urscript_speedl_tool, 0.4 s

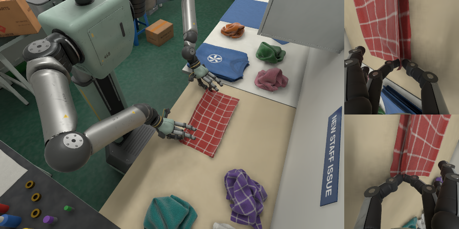R 5 782 428, 64 76 -10, 75 -65 -9, 0, tips 0 -6 142, 23 78 145, 0 6 145, -23 77 145. L 177 786 752, 49 77 -41, -59 64 49, 0, tips 0 9 146, 23 -78 145, 0 -7 147, -23 -77 145. Base. Camera 1592, -4 81 59, 100 4 0

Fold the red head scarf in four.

speedl(in_tool([0.000, -0.003, -0.002, 0.00, 0.00, 0.00]), a=5) # right
rq_move(255) # right
set_thumb([0.000, 0.000, 0.000]) # right
set_index([0.000, 0.000, 0.000]) # right
set_middle([0.000, 0.000, 0.000]) # right
set_ring([0.000, 0.000, 0.000]) # right
speedl(in_tool([0.001, 0.004, 0.001, 0.00, 0.00, 0.00]), a=5) # left
rq_move(255) # left
set_thumb([0.000, 0.000, 0.000]) # left
set_index([0.000, 0.000, 0.000]) # left
set_middle([0.000, 0.000, 0.000]) # left
set_ring([0.000, 0.000, 0.000]) # left
set_base([0.000, 0.000, 0.000])
